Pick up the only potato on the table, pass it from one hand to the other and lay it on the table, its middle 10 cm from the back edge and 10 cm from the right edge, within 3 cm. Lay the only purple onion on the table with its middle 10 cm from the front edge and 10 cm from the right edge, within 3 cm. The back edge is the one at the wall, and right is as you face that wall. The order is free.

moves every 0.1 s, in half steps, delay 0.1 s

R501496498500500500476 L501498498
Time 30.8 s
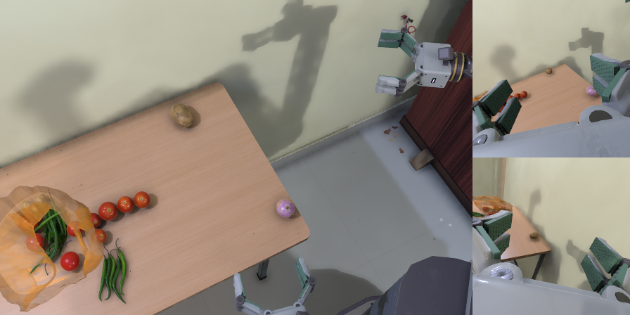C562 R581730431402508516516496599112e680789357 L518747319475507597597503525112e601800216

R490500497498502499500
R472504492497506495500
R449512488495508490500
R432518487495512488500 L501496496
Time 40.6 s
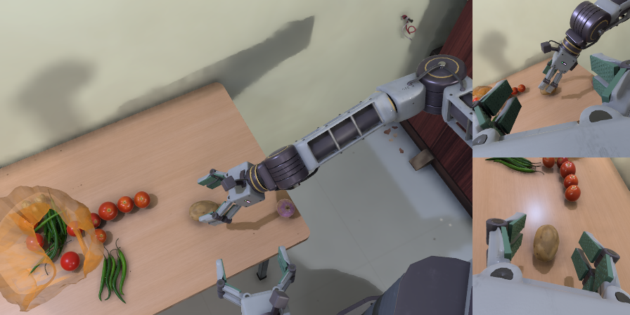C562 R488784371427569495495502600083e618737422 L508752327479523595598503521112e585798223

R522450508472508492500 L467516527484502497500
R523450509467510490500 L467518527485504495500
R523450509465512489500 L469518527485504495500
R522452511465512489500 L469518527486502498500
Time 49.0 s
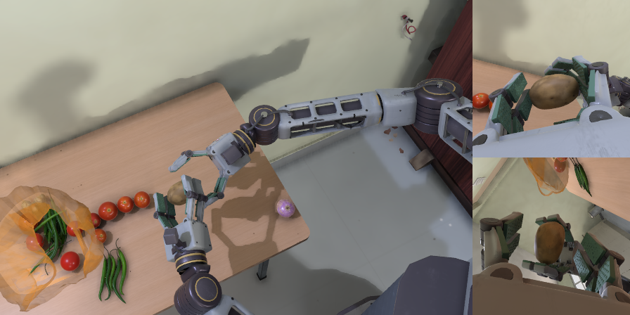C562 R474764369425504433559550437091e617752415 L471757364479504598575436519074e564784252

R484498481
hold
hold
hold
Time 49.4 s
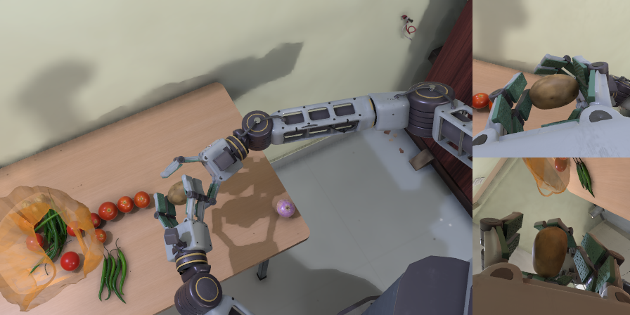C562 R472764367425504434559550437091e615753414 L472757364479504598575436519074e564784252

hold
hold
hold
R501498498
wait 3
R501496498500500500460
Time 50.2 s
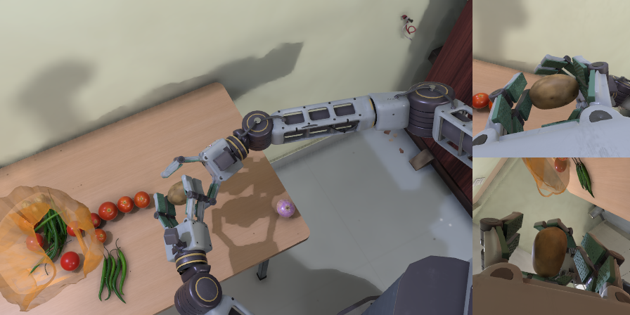C562 R472765367425504434559550437091e615753414 L471757364479504598575436519074e564784252

R501496498500500500460
R503496497500500500460
R503496497500500500460
R503496497500500500460
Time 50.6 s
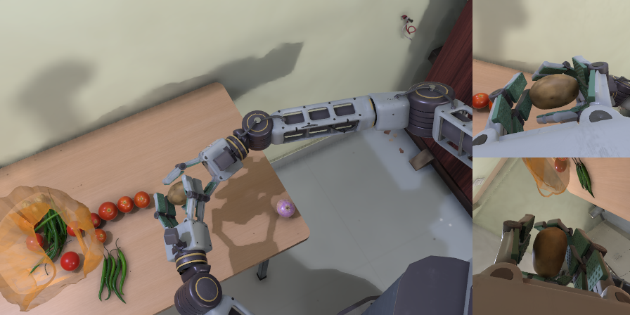C562 R472765367425504434559550437048e615753414 L471757364479504598575436519074e564784252

R501496498500500500490
R501496498500500500490
R501496498500500500490
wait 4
L503496497500500500537
hold
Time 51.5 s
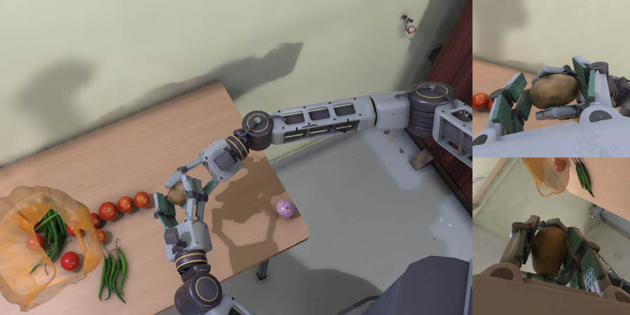C562 R472765367425504434559550437047e615753414 L471757365479504598575436519074e564784252

hold
hold
hold
hold
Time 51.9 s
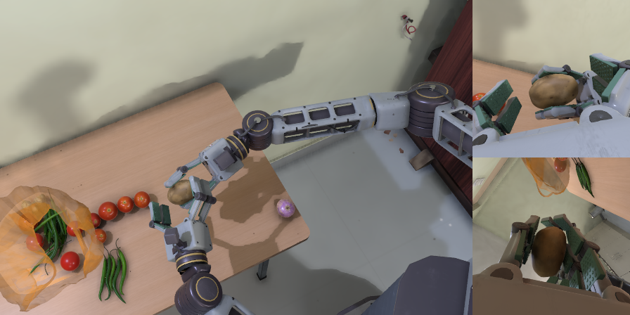C562 R472765367425504434559550436047e615753414 L472757364479504598575436519111e564784252

Le488496495
Le482496484
Le477496478
Le476496479
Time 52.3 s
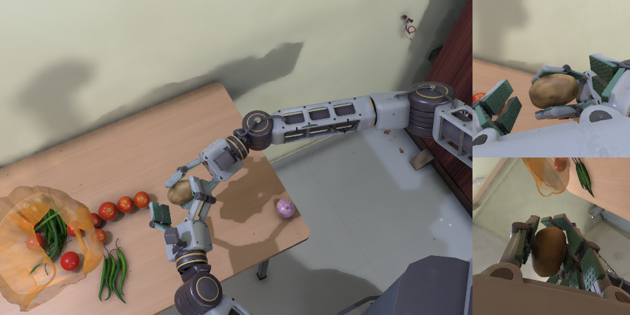C562 R472765367425504434559550437047e615753414 L472757365478505598575436519111e561784249

R500496500 L502494494
R499496507 L505490478
R498494514503500500500 L512486458
R501494524510498501500 L516482435
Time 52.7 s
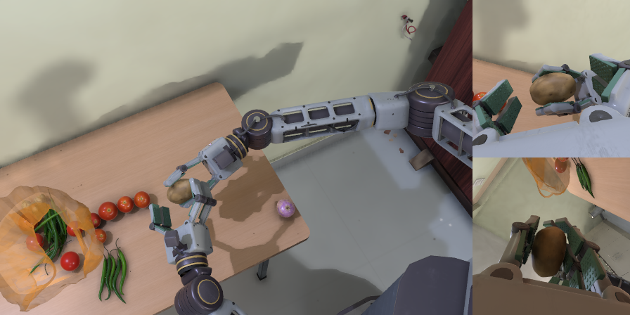C562 R472765369425504434559550437047e615752414 L472756360478505598575436520111e561785245

R500496531520498501500 L519476419
R499496538530496499500 L519472406
R500494540535494499500 L522472403
R503492542538492498500 L521474408
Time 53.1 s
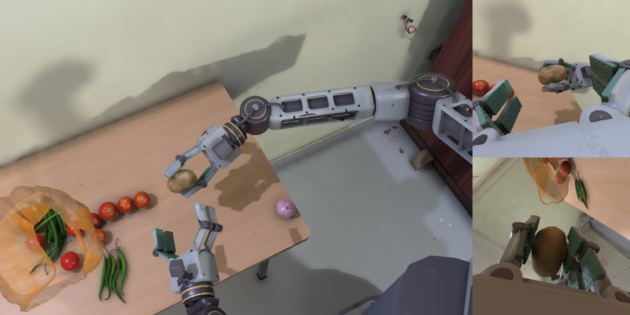C562 R471764377427517433561561449047e614745417 L476752342478505597575436520111e566790234

R505492541540492500500 L519476419
R506492545540494500500 L515480436
R506492542537494500500 L512486455
R507492541537494500500 L505492475
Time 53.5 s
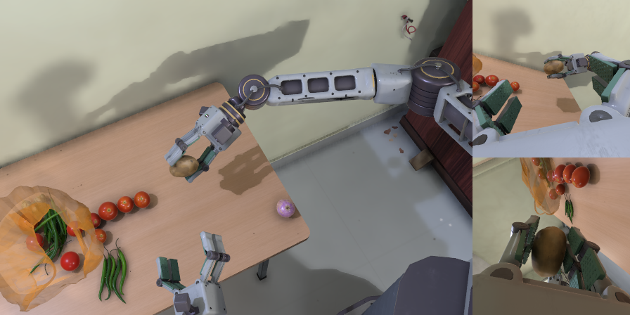C562 R472764386431535437563572471047e613737420 L479748329478505597575436520111e569793226

R509492539538494498500
R510492540538494498500
R509490542540492500500
R509490542538492501500
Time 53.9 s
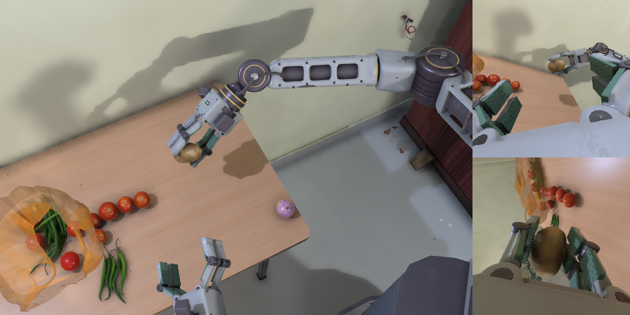C562 R474763395434552446564576495047e613730422 L479748328478505598575436520111e569793226

R510492540537494500500
R510494540537494500500
R510494540538494498500
R512492542538494498500
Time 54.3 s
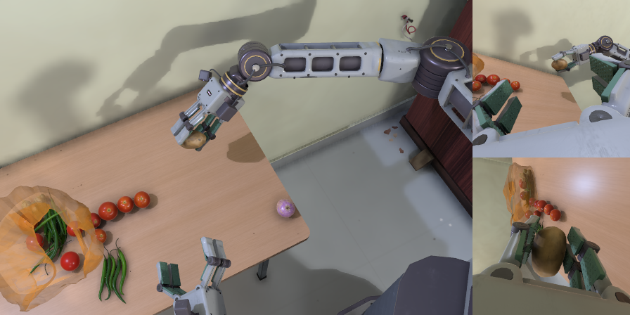C562 R476762405437565458564574519047e613724423 L479748328479505598575436519111e569793226

R513494540538494498500
R512496542538492501500
R512498539538492501500
R510498540537494500500e499482502
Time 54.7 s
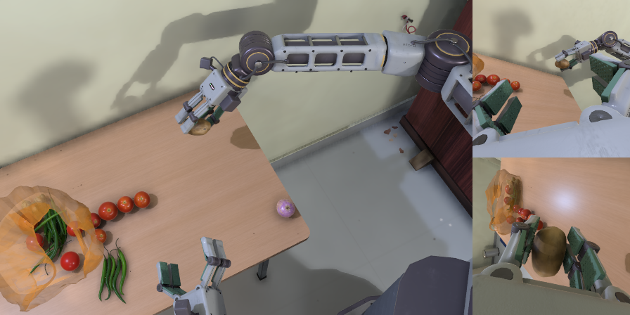C562 R478762414439575475562566542047e615721424 L479748328479505598575436519111e569793226

R512500542538494498500e499480502
R512500542538494498500
R512504539537494500500
R510506538538492501500
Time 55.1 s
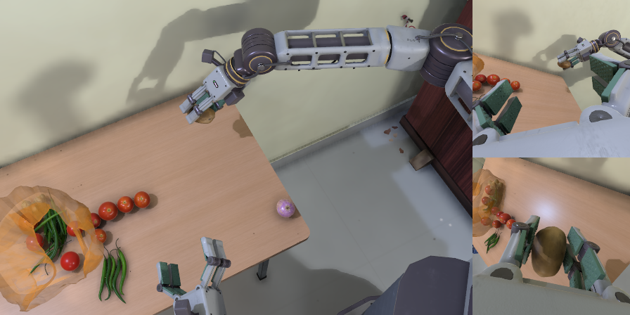C562 R480764423440580493561551561047e616717425 L479748328479505598575436519111e569793226

R510510538538492501500
R510516535537494500500
R510522532538494498500
R507526529538494498500
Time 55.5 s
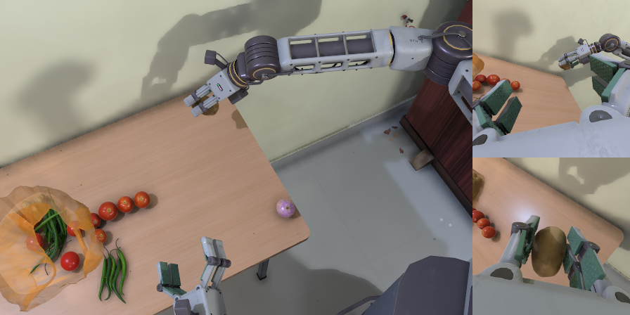C562 R482768431440579512557531576047e618717425 L479748328479505598575436519111e569793226

R505530522538494501500
R501530514538494501500
R501528508537494500500
R500520503530494499500
